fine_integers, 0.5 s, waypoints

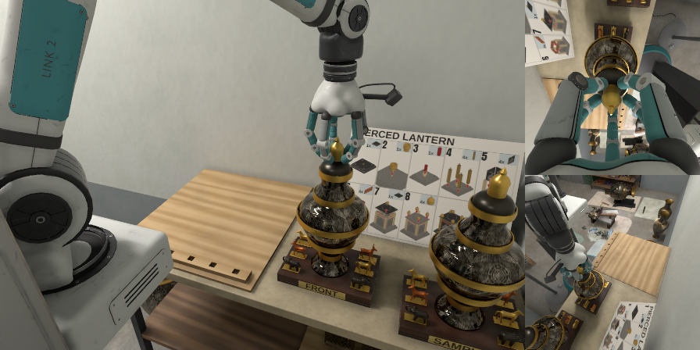R 465 -312 330, -1 -1 -100, -63 78 0, 35, tips 0 -25 147, 25 -8 147, 15 21 146, -15 21 147, -24 -8 146. Base. Camera -187 -435 641, 80 36 -48, 38 -92 -5
46547,-31159,33048,10456,-29524,89,3488,0,-2517,14652,2479,-803,14665,1482,2070,14611,-1493,2092,14657,-2444,-802,14640,0,0,0

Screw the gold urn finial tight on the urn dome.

46552,-31171,33055,10411,-29539,92,2455,0,-1952,14653,1810,-560,14675,1282,1770,14611,-1125,1529,14668,-1834,-566,14650,-15,16,-1
